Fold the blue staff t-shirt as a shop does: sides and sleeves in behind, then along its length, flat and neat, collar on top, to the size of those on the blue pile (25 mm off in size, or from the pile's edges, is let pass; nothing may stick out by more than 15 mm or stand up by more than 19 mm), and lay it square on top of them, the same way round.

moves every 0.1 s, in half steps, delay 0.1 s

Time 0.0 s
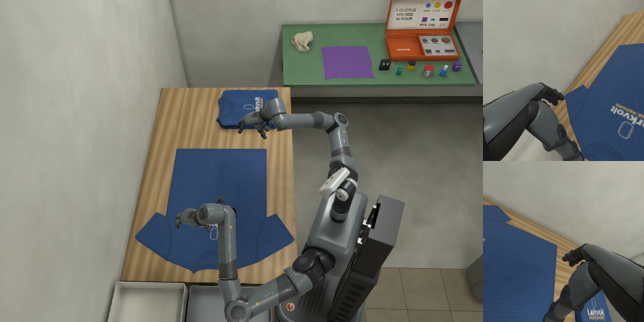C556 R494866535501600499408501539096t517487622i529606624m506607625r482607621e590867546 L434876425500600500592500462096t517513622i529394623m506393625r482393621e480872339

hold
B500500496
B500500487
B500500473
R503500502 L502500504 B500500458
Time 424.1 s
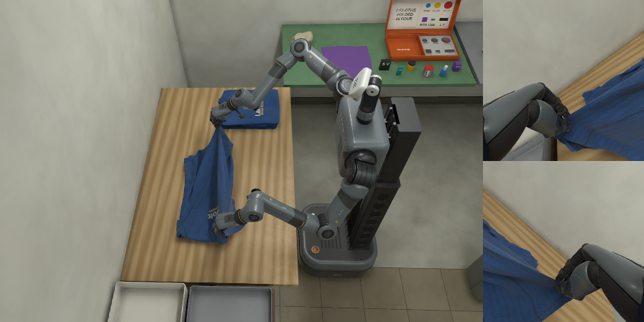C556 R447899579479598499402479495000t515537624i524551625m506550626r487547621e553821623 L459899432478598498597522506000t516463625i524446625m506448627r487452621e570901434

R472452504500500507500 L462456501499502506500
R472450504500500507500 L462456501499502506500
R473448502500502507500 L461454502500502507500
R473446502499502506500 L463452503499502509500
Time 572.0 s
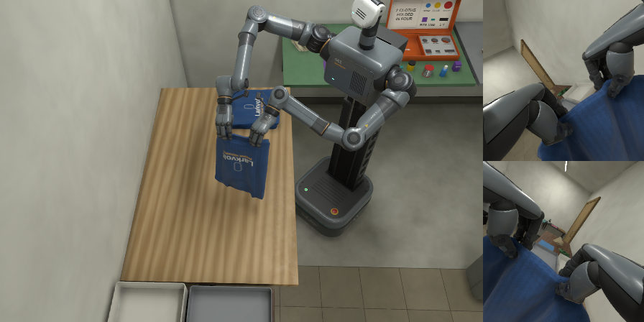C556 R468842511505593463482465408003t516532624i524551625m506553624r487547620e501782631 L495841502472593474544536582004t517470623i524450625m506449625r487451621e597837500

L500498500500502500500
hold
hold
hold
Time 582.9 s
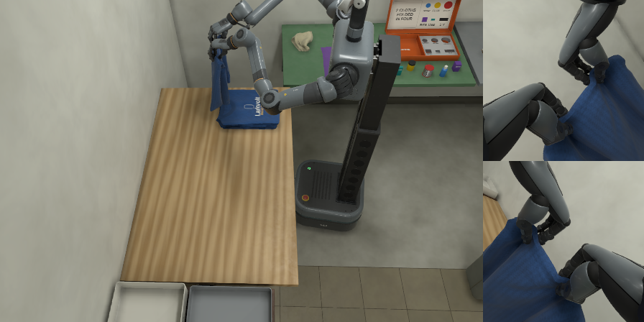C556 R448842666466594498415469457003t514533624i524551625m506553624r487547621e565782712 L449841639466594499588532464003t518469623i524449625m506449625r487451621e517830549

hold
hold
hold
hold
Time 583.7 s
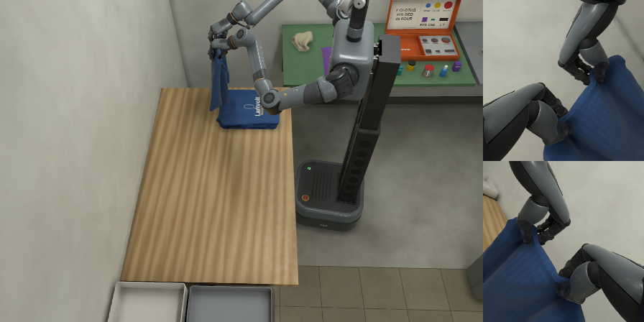C556 R448842666466594498415469457003t514533624i524551625m506553624r487547621e565782712 L449841639466594499588532464003t518469623i524449625m506449625r487451621e517830549

hold
hold
hold
hold
R492500498 L492498498
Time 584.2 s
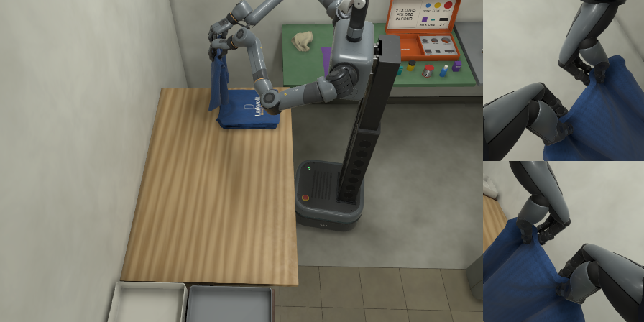C556 R448842666466594498415469457003t514533624i524551625m506553624r487547620e565782712 L449841639466594499588532464003t518469623i524449625m506449625r487451621e517830549

R483500497 L484498495
R480500495500502500500 L478500494
R478500494 L474500494499502502500
R475500495501502503500 L474500494
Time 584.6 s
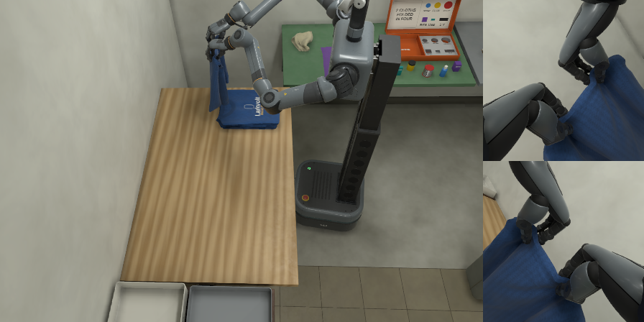C556 R444842666466594499415469457003t514533624i524551625m506553624r487547621e562782710 L445841638466594498588531464003t518469623i524449625m506449625r487451621e517830549

R473500495 L474498494501502503500
R474502494 L471500494
R471500494499502502500 L469500493501502503500
R469500493 L469502493
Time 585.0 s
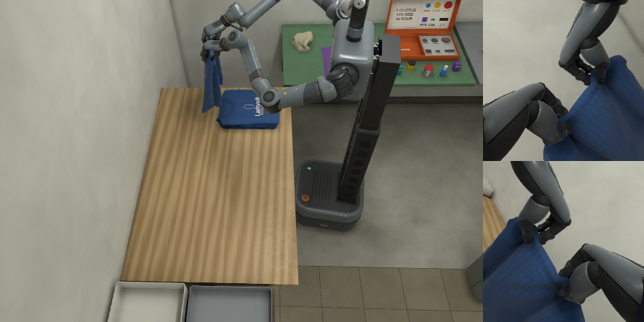C556 R438843664465594499415468458003t514533624i524551625m506553624r487547621e558783707 L439841637464593499587533463003t518469623i524449625m506449625r487451621e516829549

R469502493501502503500 L467502492
R467502492 L467502492499502502500
R468504495501502503500 L467502492
R466502494 L467502492501502503500
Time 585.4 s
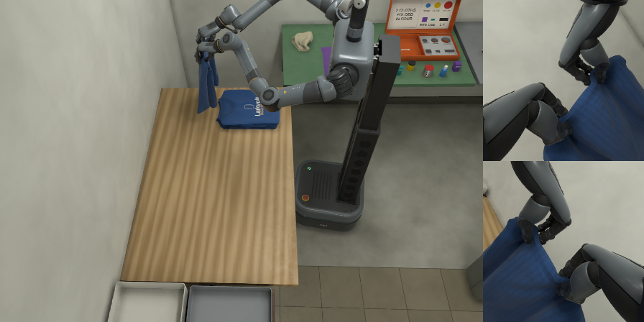C556 R431844663464593499415467459003t514533624i524551625m506553624r487547621e552785702 L431842635463593499586533462003t518469623i524449625m506449625r487451621e516827550

R466504494 L467502492
R465504493501502503500 L465506493501502503500
R463506492e473508463 L463508492501502503500
R462512494501502503500e471510459 L460510493501502503500
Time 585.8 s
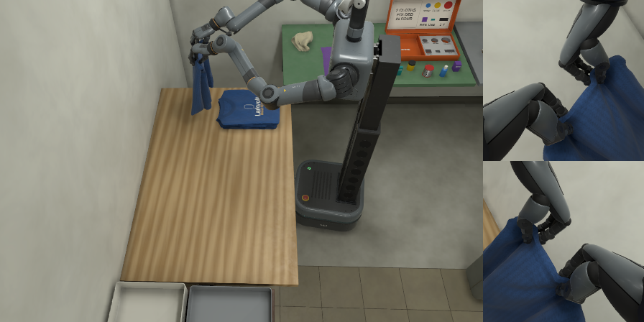C556 R424845661462593500415465460003t514533624i524551625m506553624r487547621e547787696 L424844633462593500585535461003t518469623i524449625m506449625r487451621e515826552

R460510493 L460510493
R462516494501500503500 L463514492500500504500
R465516493500500504500 L467516492
R472518497 L473516495
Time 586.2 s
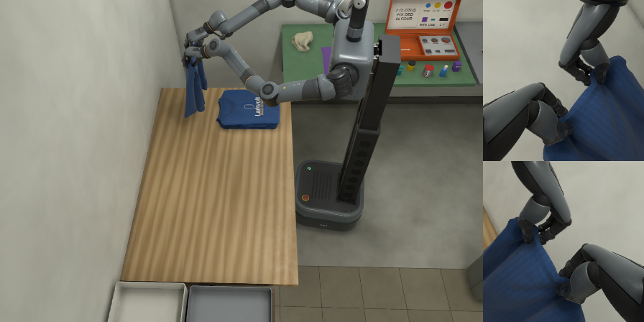C556 R415848659461592500416464460003t514533624i524551625m506553624r487547621e541791687 L415847632460592500584536461003t518469623i524449625m506449625r487451621e515824556

R480518498 L479518497501502503500
R491520499 L492522498
R498522499 L499524497
R502524501 L503526499
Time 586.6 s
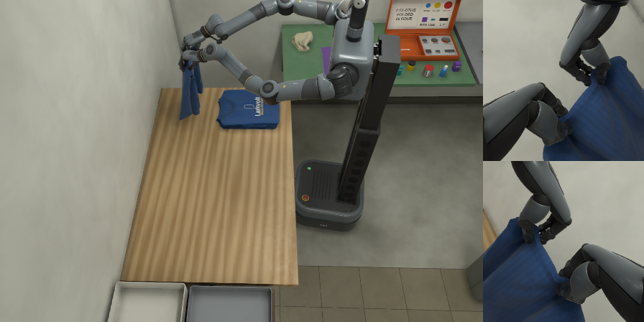C556 R411852659460592500416463460003t514533624i524551625m506553624r487547621e537798682 L411851631459591500584537460003t518469623i524449625m506449625r487451621e516825558

R504530500 L504528500
R504534500 L505532499e501510494
R507532500 L507534500
R515530502500502500500 L515532498
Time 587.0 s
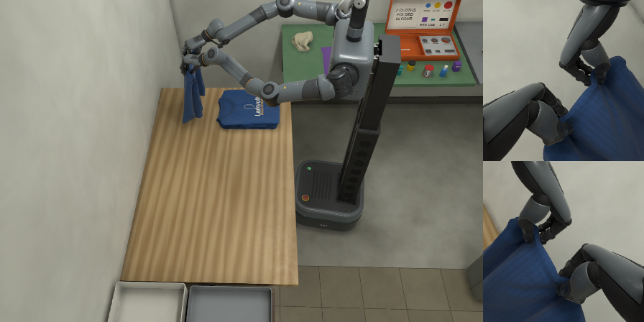C556 R412859659460592500416463460003t514533624i524551625m506553624r487547621e537801682 L412858631459591500584537460003t518469623i524449625m506449625r487451621e517827558

R525530501 L526530499501500498500
R538530499501500498500 L536528498499500497500
R543528502499500497500 L542528500499500497500
R546526502 L546530502499500497500
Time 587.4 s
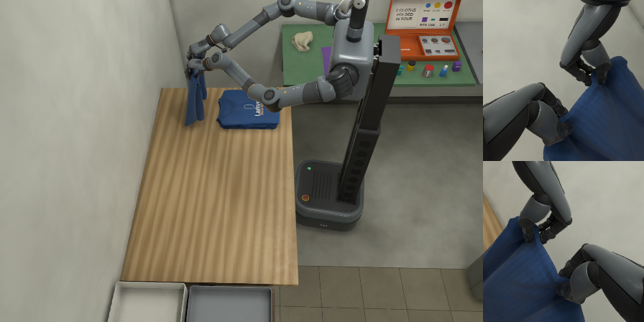C556 R418866659461592500415464460003t514533624i524551625m506553624r487547621e540805688 L418865631460592500584536460003t518469623i524449625m506449625r487451621e518832555

R547530500 L547532500
R547530500501500498500 L548530498499500497500
R548528501 L550530498
R551524500 L550526498499500497500e512522472
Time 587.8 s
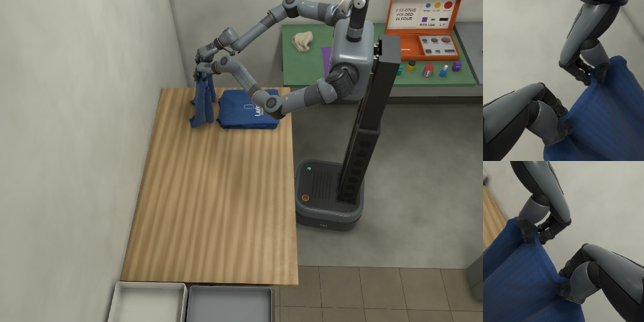C556 R428873659462593500415466460003t514533624i524551625m506553624r487547621e547813698 L428871631462592500585535460003t518469623i524449625m506449625r487451621e521839549

R551522500499500497500 L552524499499500497500e511520474
R553520501 L554520500499500497500e514520476
R554518500499500497500 L554520500500500496500
R554516500500500496500 L552518499
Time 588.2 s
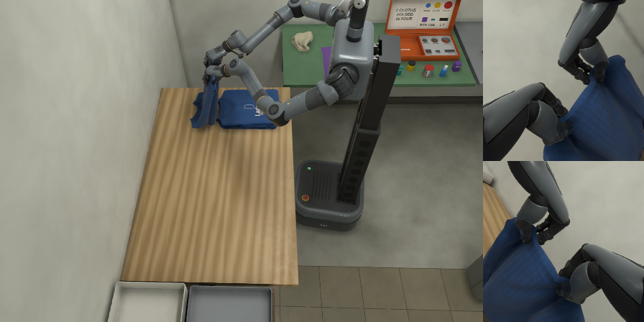C556 R440878659464593500414467461003t514533624i524551625m506553624r487547621e555818706 L440877631463593500585534461003t518469623i524449625m506449625r487451621e524844544

R552516499 L552516499499502497500
R549516499 L549516499499502497500
R548516501499500497500e529504522 L548516498499500497500
R545516499e528502519 L545516499
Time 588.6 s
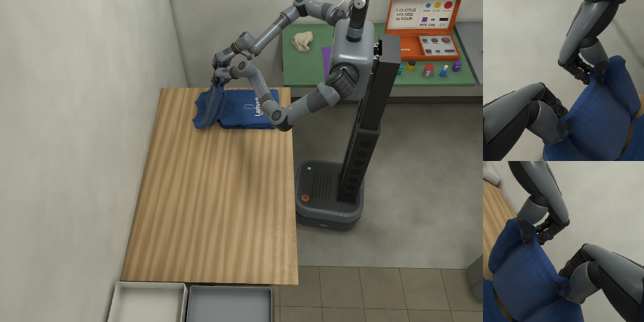C556 R451881659465594500414468461003t514533624i524551625m506553624r487547621e563821712 L451880631465594501586532460003t518469623i524449625m506449625r487451621e527848540

R542516500 L542516500
R539516500 L539516500
R538516499 L538514499
R535516500 L536516498e509508489
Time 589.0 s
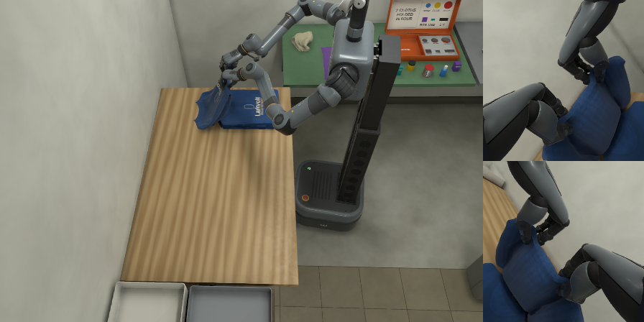C556 R460885659466594500414469461003t514533624i524551625m506553624r487547621e569823716 L460884631466594500586532460003t518469623i524449625m506449625r487451621e531852537

R532514501 L533514499
R531514500 L529514499
R528512500 L528512500
R526512499 L526512499
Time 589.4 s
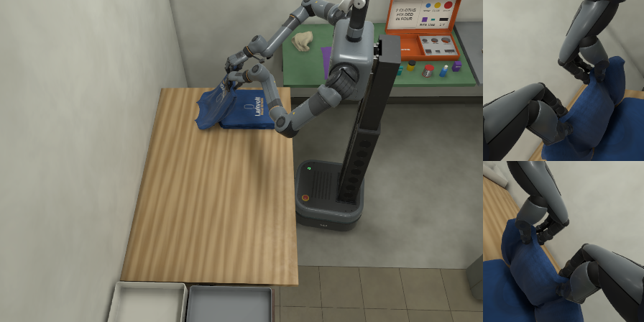C556 R467888658466594500413469461003t514533624i524551625m506553624r487547621e574826718 L466887631465594500586532460003t518469623i524449625m506449625r487451621e533855535

R523510500 L526510499
R521508501 L522508499
R518508501 L517508499
R512504500 L512504500
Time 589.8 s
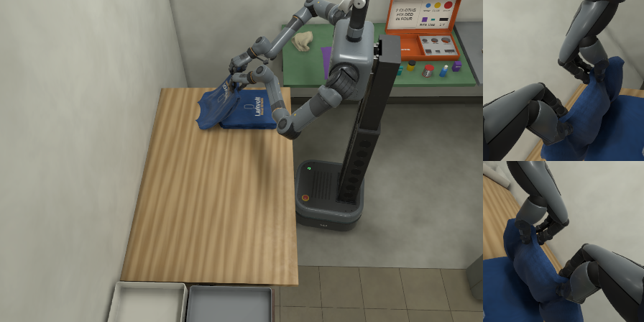C556 R472890659466594500414469461003t514533624i524551625m506553624r487547621e578827719 L471889631465594500586532460003t518469623i524449625m506449625r487451621e536857534

R504502500
L500500500
hold
hold
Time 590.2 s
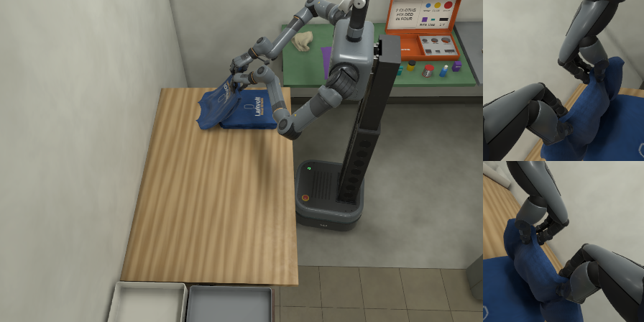C556 R473891659466594500413469461003t514533624i524551625m506553624r487547621e580828719 L472890631466594500586532460003t518469623i524449625m506449625r487451621e536857534

hold
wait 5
R507504500 L507504500
R514508499 L514508499
R521512501 L522512499
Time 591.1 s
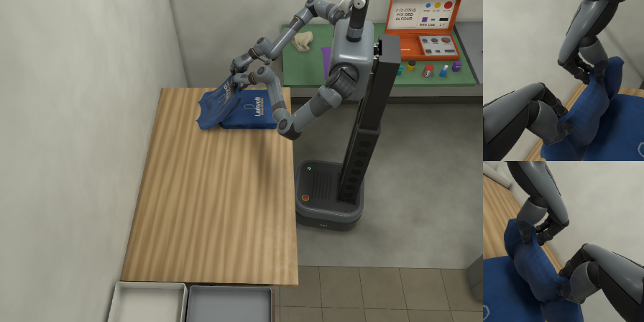C556 R474891658466594500413469461003t514533624i524551625m506553624r487547621e580828719 L473891631466594500586532460003t518469623i524449625m506449625r487451621e536857534

R523514500 L524514498
R524516498 L524516498
R526518499 L526518499
R529522499 L529520499e509508493
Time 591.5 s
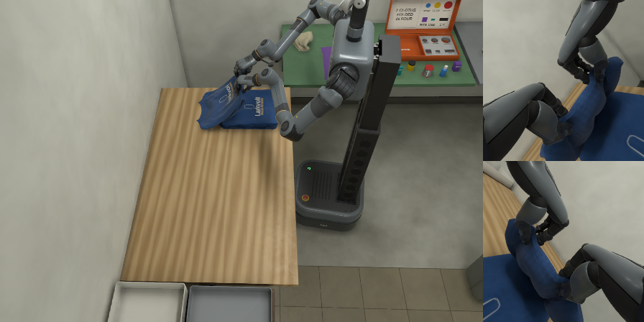C556 R478895658466594500413469461003t514533624i524551625m506553624r487547621e583831720 L478894631465594500586532460003t518469623i524449625m506449625r487451621e539860533

R531522500 L532524498e510508492
R533524499 L532524498
R535526500 L535524500
R535526500e528514500 L536526498
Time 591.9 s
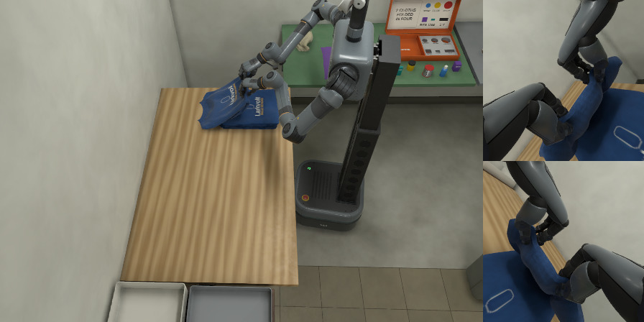C556 R485900658466594500413469461003t514533624i524551625m506553624r487547621e589834720 L485899631465594500586532460003t518469623i524449625m506449625r487451621e541862532

R535528500499502502500e531516500 L536528498501498498500
R537530501497504501500 L536530498503496499500
R537532501496504500500 L536532498504496500500
R537530501493504500500 L537532497507496500500
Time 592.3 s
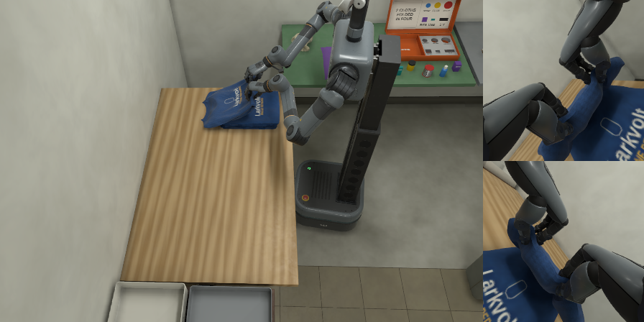C556 R493906658466594499413468463003t514533624i524551625m506553624r487547621e596838720 L493905631466594501587532462003t518469623i524449625m506449625r487451621e546865532

R537532501493506500500 L537530497507496500500
R537532501494506499500 L539532498507496500500
R537532501493506500500 L538532499507494500500e522512499
R535534500493506500500 L535532500507494500500
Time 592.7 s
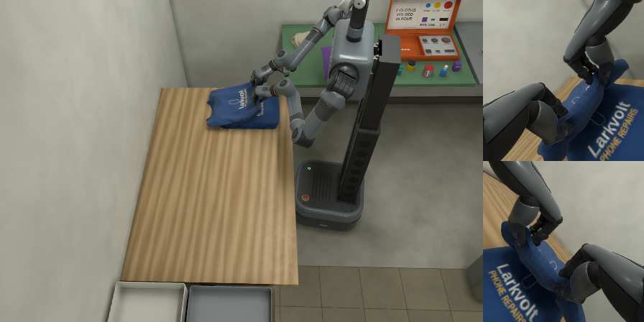C556 R501913658466594495411467468003t514533624i524551625m506553624r487547621e605844718 L501912630466594505588534467003t518469623i524449625m506449625r487451621e552868531

R534534502491506499500 L533534499507494500500
R534532502491506499500 L533532499508494498500
R535530500491506499500 L534530497508494498500
R532528501491506499500 L534528497510494499500
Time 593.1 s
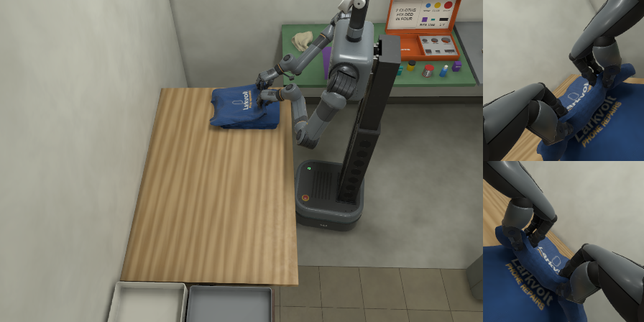C556 R509920658466594491410465474003t514533624i524551625m506553624r487547621e615851714 L508919631466594509590535474003t518469623i524449625m506449625r487451621e557871531

R532526501493506500500 L533526499507494500500
R532524501494506499500 L532524498507494500500
R531522502494506499500 L532520498507496500500e515504498
R529518501494506499500 L532520498505496499500e513504498
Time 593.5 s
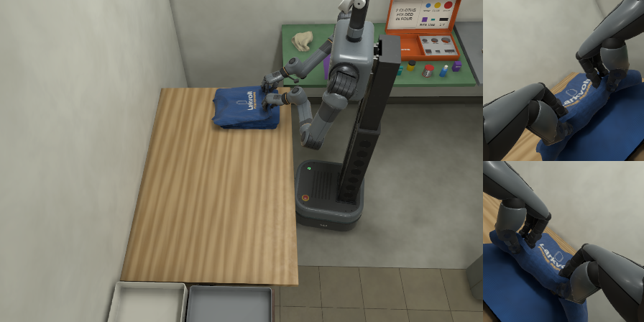C556 R516926658466593487409464480003t514533624i524551625m506553624r487548621e626856707 L515925630466593513591536480003t518469623i524449625m506449625r487451621e563873531

R529516501494504499500 L527516498505496499500
R526514499494504499500 L526514499505496499500
R523514500496504500500 L524512498505498499500
R522512502496504500500 L522512499504498498500
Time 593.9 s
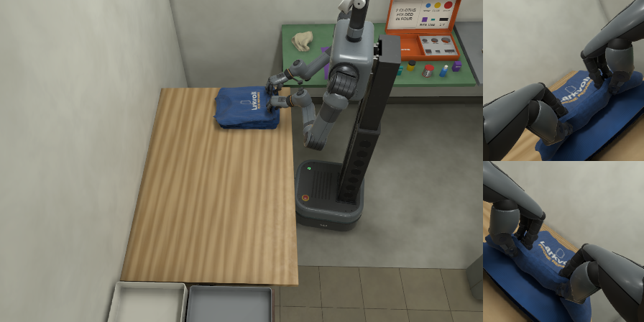C556 R522929658467593484408464485003t514533624i524551625m506553624r487548621e634859701 L521928630466593516592537484003t517469623i524449625m506449625r487451621e566875531

R520508502 L517510499503498499500
R512504500 L512504500
hold
R500502500
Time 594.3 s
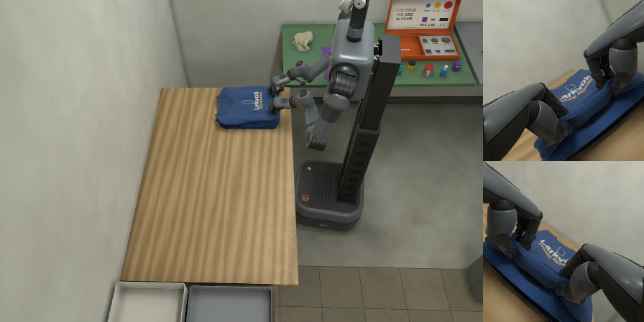C556 R525930658466593483408464486003t514533624i524551625m506553624r487548621e639860697 L524930630466592517592537486003t517469623i524449625m506449625r487451621e568875531

hold
hold
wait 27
R502500501t506530488i499483492m500494497r500498499 L503502499t502472490i499517492m500507496r500499500
R504500500t504514495i500498498m500505499r499508501 L504500500t501487496i500502499m500495499r499489502
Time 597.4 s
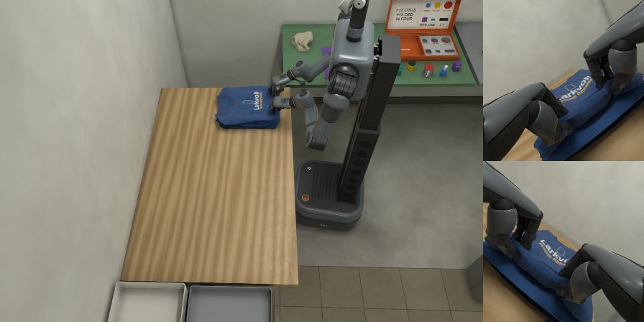C556 R525930658467593483408464486003t514533624i524551625m506553624r487548621e639860697 L524930630466592517592537486003t517469623i524449625m506449625r487451621e568875531

R507498500t503490500i502519501m500520501r498524501 L507500500t500507500i502479502m500483501r498477502
R509498501t503480500i502525500m500524500r497528501 L509498501t499519500i503471500m500474500r497467501
R509496501t502476500i503526499m500521500r498522499 L510498499t499522500m500476499r498478498
R510496499t501484500m500512500r499509499 L510496499t499515500i502485497m500485499
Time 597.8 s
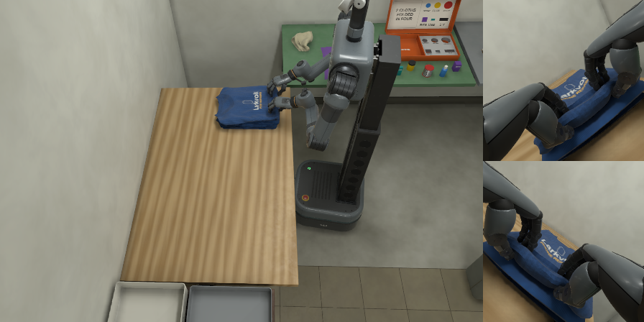C556 R526930658467593483408464487033t516522624i526570626m506574625r485572622e640859696 L526929630466592517592536486034t517479623i526428626m506429625r485424623e569875530

R510498499t500494500i501507499m500505500r499506499 L510498499t500505500i501495499
R510498499 L510498499
R511496502t500501500 L512498500
R511498502 L512498500t500499500
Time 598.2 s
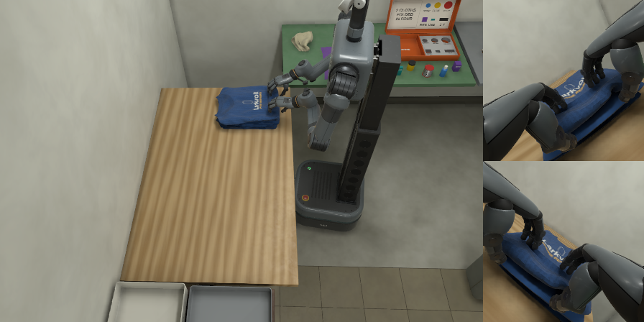C556 R529929658467593483408464487053t517511624i527581624m506581624r484581621e643859695 L528929630466592517592536486053t517488623i527419625m506419624r484419621e570876530

R512498500 L512496500
R510496499 L509496501
R510498499 L507498500
R507498500 L507498500
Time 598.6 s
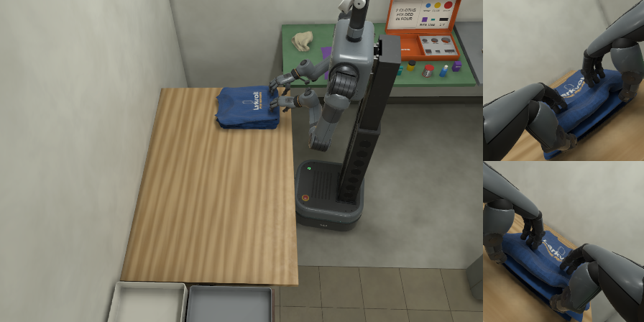C556 R531929658467593483408464487052t517512624i527581624m506581624r484581621e645858695 L530928630466592517592536486052t517488623i527419625m506419624r484419621e571876530

R506498501 L507498500
R506500501 L505500499
L503500499
hold
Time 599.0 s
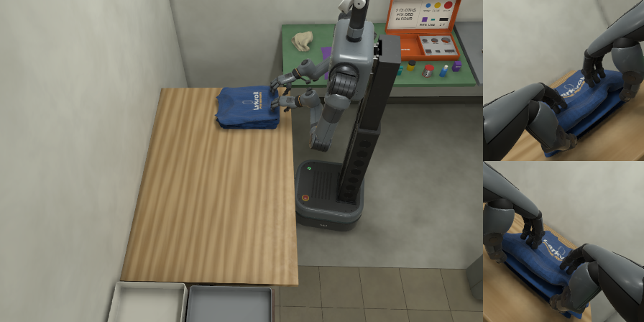C556 R532929659467593483408464487052t517512624i527581624m506581624r484581621e647857694 L532928630466592517592536486052t517488623i527419625m506419624r484419621e572876530

hold
hold
R497484501 L499486497499498497500e495498497
R496468502500502496500 L499470495500496496500e494498494
R495460504501504494500 L496460495499496495500
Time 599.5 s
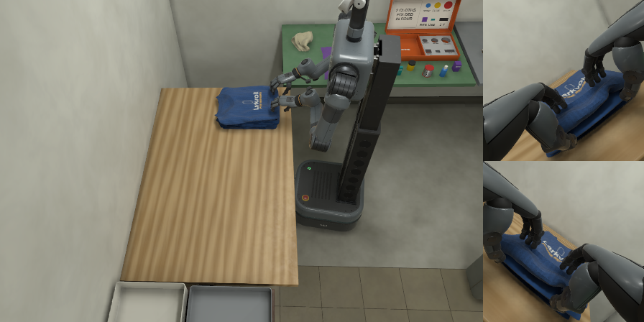C556 R532926659467593483407464487052t517512624i527581624m506581624r484581621e647857695 L532926630467593517593535487052t517488623i527419625m506419624r484419621e572876529

R493456508501504494500e465450570 L492458493497498493500
R493454508501504494500e461446565 L492454490497496493500
R492452509502504492500e460444560 L491454488497496493500
R490452513503502490500e458442554 L490452485498496492500
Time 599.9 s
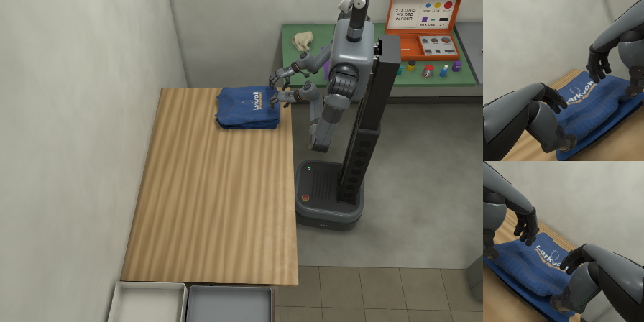C556 R531917661471595485405469490052t517512624i527581624m506581624r484581621e639846710 L530917628471595515595531489052t517488623i527419625m506419624r484419621e571875528

R487452513502502489500e454440549 L487452483497496489500
R485452517502502489500 L485452482496496488500
R482452519503502488500 L482452480496498488500
R479452523505504487500 L479452476496498488500
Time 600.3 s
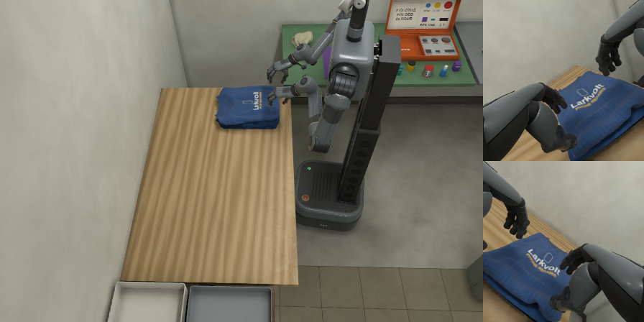C556 R528907665478597487403477491052t517512624i527581624m506581624r484581621e630833720 L528906624479597512597523491052t517488623i527419625m506419624r484419621e571875527

R478450524505504487500 L476450474496496488500
R476450525504502486500 L473450472496496488500e485496498
R472450527504502486500 L471450471496498488500e480494498
R469452533504504486500 L468452467496498488500e482494499
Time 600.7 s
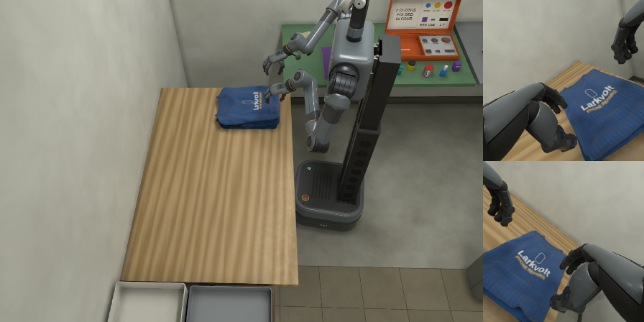C556 R523896670488599491401487493052t517512624i527581624m506581624r484581621e620819727 L522896618488599509599513492052t517488623i527419625m506419624r484419621e569874526

R466454533504504486500 L467454466496496488500e483494501
R465454535504504489500 L465456465497496486500e480494502
R464458537504502489500 L463458464496496488500
R461462537504502486500 L461460460496496488500
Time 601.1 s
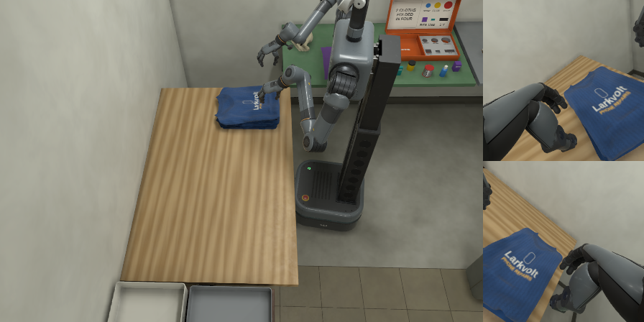C556 R516886678497600494400497495052t517512624i527581624m506581624r484581621e613807728 L515886610498600506600503495052t517488623i527419625m506419624r484419621e565873525

R460464539504504486500 L460464462496498488500
R460466539504504489500 L460466462497498489500
R460470539503504490500 L460470462496496491500
R461472537503502490500 L461472460496496491500
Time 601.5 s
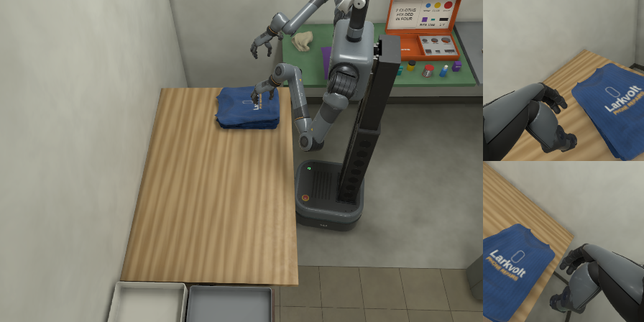C556 R507878687506600497400506497052t517512624i527581624m506581624r484581621e607803728 L507878602506600504600494497052t517488623i527419625m506419624r484419621e561871526

R462474536503502490500 L462476463496498491500
R462478536503502490500 L463480464496498491500
R466482533503502490500 L464482467496498491500
R468486530502502492500 L469486470497498493500
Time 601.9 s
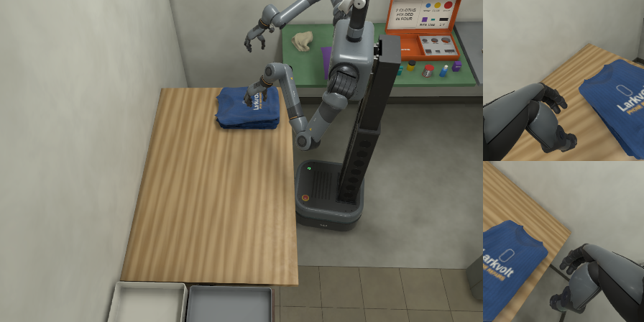C556 R499873694514599499401514499052t517512624i527581624m506581624r484581621e601805728 L499873594514599501599486499052t517488623i527419625m506419624r484419621e557870526

R473488526501502494500 L473488475499498495500
R486494515 L484492484
hold
hold
